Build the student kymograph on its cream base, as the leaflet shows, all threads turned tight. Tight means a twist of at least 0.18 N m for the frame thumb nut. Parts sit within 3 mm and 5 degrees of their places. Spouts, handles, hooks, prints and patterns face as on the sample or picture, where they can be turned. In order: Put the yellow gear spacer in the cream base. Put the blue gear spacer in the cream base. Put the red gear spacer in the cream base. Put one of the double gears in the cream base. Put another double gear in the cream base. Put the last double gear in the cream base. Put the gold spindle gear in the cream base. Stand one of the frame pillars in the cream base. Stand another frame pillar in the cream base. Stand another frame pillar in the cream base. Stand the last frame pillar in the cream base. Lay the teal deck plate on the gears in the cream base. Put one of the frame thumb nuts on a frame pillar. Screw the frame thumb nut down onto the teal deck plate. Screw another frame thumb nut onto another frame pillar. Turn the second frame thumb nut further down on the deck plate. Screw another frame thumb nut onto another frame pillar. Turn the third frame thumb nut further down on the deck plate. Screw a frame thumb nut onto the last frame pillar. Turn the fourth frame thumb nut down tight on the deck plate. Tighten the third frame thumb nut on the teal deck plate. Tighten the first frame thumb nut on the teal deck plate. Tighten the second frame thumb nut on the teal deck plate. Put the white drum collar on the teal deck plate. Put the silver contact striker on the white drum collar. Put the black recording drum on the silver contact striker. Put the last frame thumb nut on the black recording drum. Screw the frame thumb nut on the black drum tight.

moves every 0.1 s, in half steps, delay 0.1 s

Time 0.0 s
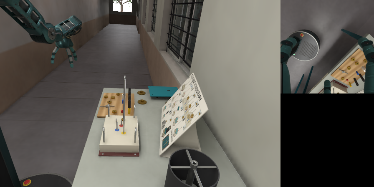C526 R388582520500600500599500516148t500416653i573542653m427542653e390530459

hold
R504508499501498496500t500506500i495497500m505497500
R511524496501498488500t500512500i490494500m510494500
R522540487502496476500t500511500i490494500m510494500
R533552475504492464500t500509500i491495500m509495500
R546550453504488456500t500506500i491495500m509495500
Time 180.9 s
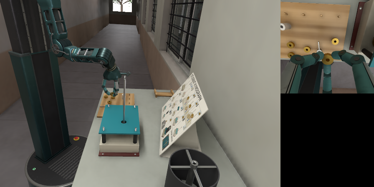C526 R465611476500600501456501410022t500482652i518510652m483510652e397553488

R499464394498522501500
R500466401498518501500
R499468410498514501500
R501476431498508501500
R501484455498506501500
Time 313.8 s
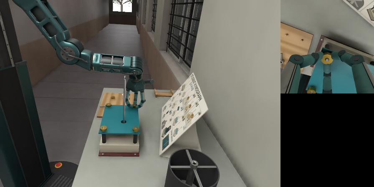C526 R498611447500600500481500402019t500481652i516509651m486508651e430542425

R502500501500536498500
R504498501
Ri463478469m534480470
hold
R503498497500504500500
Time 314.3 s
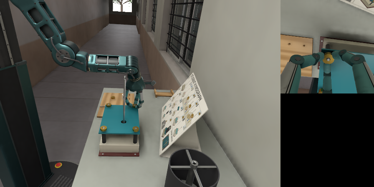C526 R498611448500600500467500406018t500484651i518510651m486508651e427544426

R503498497500514500500
R503500497500526500500
R503500497500534498500
R503498495500532498500
R503498495500520500500
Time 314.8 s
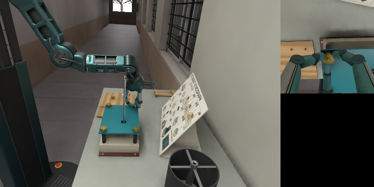C526 R498611448500600500450500413018t500484651i518510651m486508651e425545426

R503500495500510500500
hold
hold
R500500498500500500500
hold
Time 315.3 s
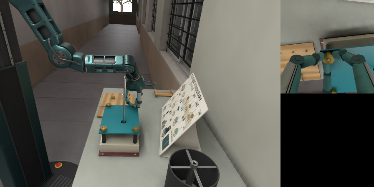C526 R498611448500600500445500416018t500484650i518511651m486508651e423546426

Rt500527482m535481471
Rm535482471
R500500500500500500500m535482471
Ri462477468m535482471
Rt501527482i462477468m535482471
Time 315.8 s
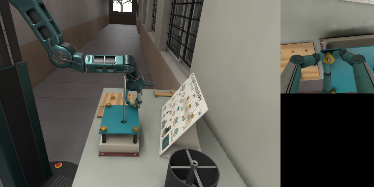C526 R498611448501600500447500415018t500485650i518511651m486508651e423546426

Rt501527482i462477468m535482471
Rt501526483i463478470m534483473
Rt500513493i480488489m518491489
Rt500499500i499500500m501500500
Ri501500500m499500500
Rt500499500m499501500
Rt500499500i501500500m499501500
Rt500498500m499501500
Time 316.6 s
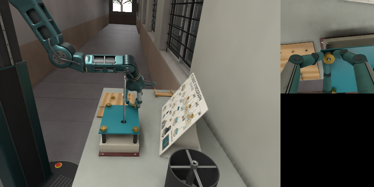C526 R498611448500600500446500416024t500482651i521512652m484509651e423546426

Ri501501499m499501499
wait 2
Rt500499500i500500501m498501501
R500494498t500497501m497502501
R501484496500502500500t500496501m497502502
R504472501495498495500
R505460511487490491500t500498501m498501501
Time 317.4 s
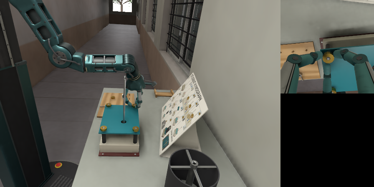C526 R498609448501600499445500416030t500477652i522513652m480511652e423546426

R506454525479480483500
R507456537473470476500t500499500
R509458545468462473500t500499500
R511458545466460472500
R511458545466458472500
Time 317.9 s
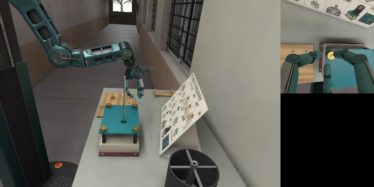C526 R501597456523595480467488406033t500475652i522512652m479512653e419547433

R511458545466458473500
R508464541465458476500
R504470538465458476500
R494484533465458476500
R482498527465456478500
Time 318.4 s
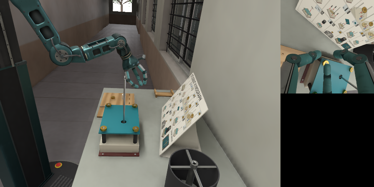C526 R504588466553579468496464407033t500475652i522512652m479512653e416547437

R477508522465456478500
R472514520465456478500
R472516520465456478500
R472516520466456480500
R473516517465456482500
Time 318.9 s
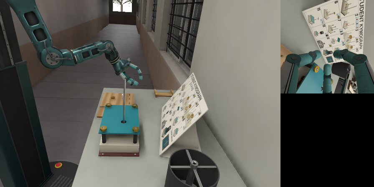C526 R498589473582552475522432430033t500475652i522512652m479512653e402551434

R473516517465456482500
R473516517465456482500
R473516517465454482500
R475516517465454482500
R475516517463456483500
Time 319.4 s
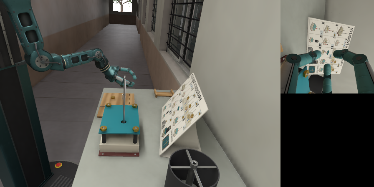C526 R492592478594533496530411465033t500475652i522512652m479512653e395553429

R478518520463456483500
R481518523463454485500
R481520523463456485500
R483520523463456485500
R483522523463456485500
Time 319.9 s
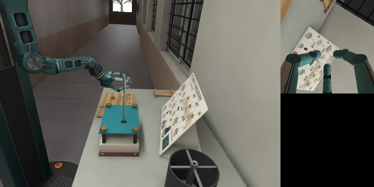C526 R486597485594522527520402509033t500475652i522512652m479512653e391553425

R485520522463456485500
R484520525463456485500
R484518525461454485500
R484520525461456485500
R486520526461456485500
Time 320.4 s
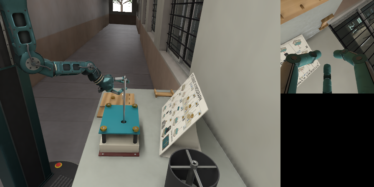C526 R481602492579524556494411546033t500475652i522512652m479512653e390553424

R486518526461456485500
R486518526461456485500
R484518527461456485500
R484518525461458485500
R486516526461458485500
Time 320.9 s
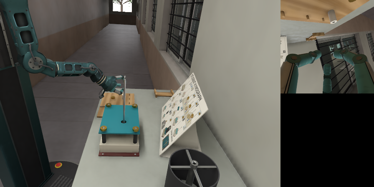C526 R477608500557538573460436565033t500475652i522512652m479512653e392553426

R486518526459456486500
R487518528459456484500
R488520528461458483500
R497522528461458485500
R505524528461458485500
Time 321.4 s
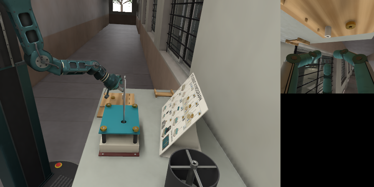C526 R472614507532562572424472558033t500475652i522512652m479512653e398552432

R513526528461458483500
R517528527463460485500
R516524521470468487500
R512516514479478491500
R506508507488488495500
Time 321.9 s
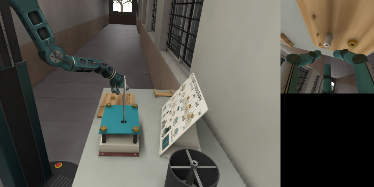C526 R475621513519579559406497535033t500475652i522512652m479512653e406549441

hold
R500500500
hold
Rt500497500i499499500m497501500
Rt500486500i488493498m496502500
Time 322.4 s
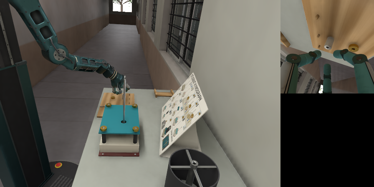C526 R476622514518581556405501530033t500475652i522512652m479512653e408548443

Ri481489490
Ri481489489
Ri482490488
Ri484491486
Ri485491485
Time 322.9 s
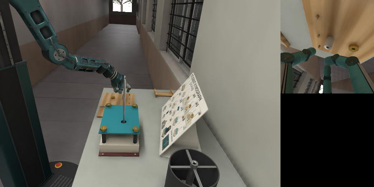C526 R476622514518581556405501530031t500461652i496498638m475514653e408548443

Ri486492484
Ri489494485
Ri493496487
Ri496498490
Ri499499491
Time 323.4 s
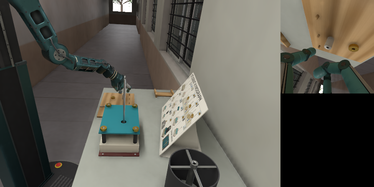C526 R476622514518581556405501530043t500462652i481489618m475514653e408548443

Ri500500492
Rt500505497i500500492
R500506500i500500492
R500518502498500499500t500505497i501500492
R499532502t500504497i501501493
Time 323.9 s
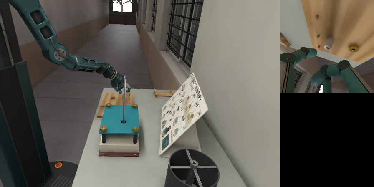C526 R476624514519581555405501530040t500466650i481489604m475514653e409548444

R499542504500498498500t500504497i501501495
R499542504
R499536502t500501499i500500499
R498526500
R500516500
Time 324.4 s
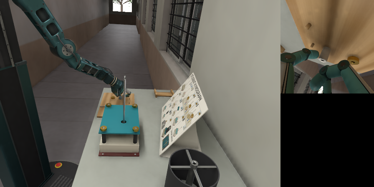C526 R476634515519581555404502529037t500470647i482489599m475514653e414544450

R500508500
hold
hold
Rt500503500m501499500
Rt500510500m510494501
hold
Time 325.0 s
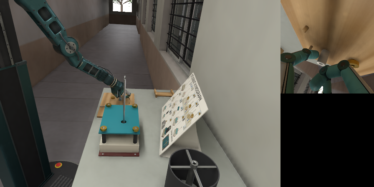C526 R476635515519581555404502529035t500472647i481489599m476514653e416542453

Rm511494499
hold
Rt500504497m509495497
Rt500505496m512493496
Rm515491494
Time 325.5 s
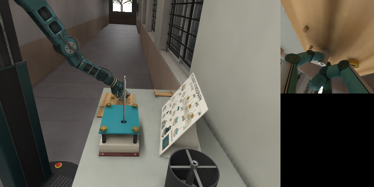C526 R476635515519581555404502529023t500479646i481489599m485509654e416542453

Rt500504496m516491493
Rt500505495m518490490
Rt500507495
hold
hold
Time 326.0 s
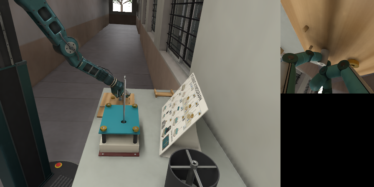C526 R476635515519581555404502529021t500478644i481489599m488507653e416542453

hold
R500492500
R500478500
R501458498500502500500t500504502m500500499
R500444492500504500500t500508500m500500498
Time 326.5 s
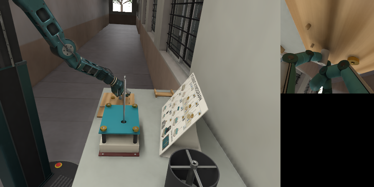C526 R476630515519581555405502530022t500478644i481489599m487507654e412546448

R498432478500510500500t500512498m500500497
R500426461500518500500t500514494m504498495
R500422444500528500500t500511493m510494494
R502418434500534500500t500505495m517490492
R503418429502536500500
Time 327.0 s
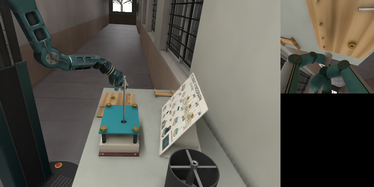C526 R476611503529582550412502548022t500486644i481489599m481511653e400552435

R506418426501536498500
R506418426500536498500
R506418426500536500500
R507420424500530500500
R511422421500524500500
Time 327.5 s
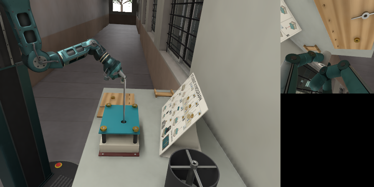C526 R477589482543581539431501573022t500482644i481489599m484509653e393553427

R512426417498520499500
R511430415498518499500
R509434413500518498500
R509434413500518500500
R508434411500518500500
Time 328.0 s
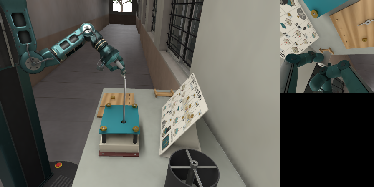C526 R479570459549581531444502583022t500482644i481489599m484509653e391553424

R509434413500518500500
R509436413498520500500
R510438411498522499500
R510446409500528498500
R512458408500536500500
